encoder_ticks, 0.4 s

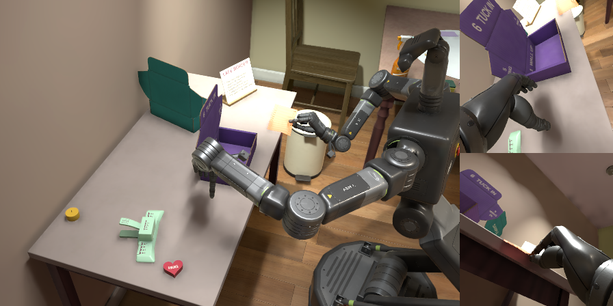R joints 71 44 -119 101 -75 -88 137, 538 -152 801, 95 25 -17, 16 5 99, 0, tips 15 40 125, 16 53 126, 6 45 63, -10 43 56, -22 42 51. L joints 96 67 -79 75 109 -73 -45, 551 420 896, -2 6 -100, -64 77 6, 85, tips 15 3 125, 21 -97 126, 4 -97 126, -12 -97 121, -28 -98 106. Torso joints 188. Base. Camera -34 1243 1861, 41 -65 -64, -84 -54 2
2857,2544,691,3196,1189,1043,3606,0,15,40,125,16,53,126,6,45,63,-10,43,56,-22,42,51,3144,2814,1152,2906,3289,1221,1541,85,15,3,125,21,-97,126,4,-97,126,-12,-97,121,-28,-98,106,188,0,0,2048

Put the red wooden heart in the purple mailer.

2857,2544,691,3195,1190,1043,3606,0,16,52,122,18,41,122,6,45,63,-10,44,55,-21,42,51,3129,2893,1149,2949,3217,1302,1709,85,15,3,125,21,-97,126,4,-97,126,-12,-97,122,-28,-98,106,188,0,0,2048
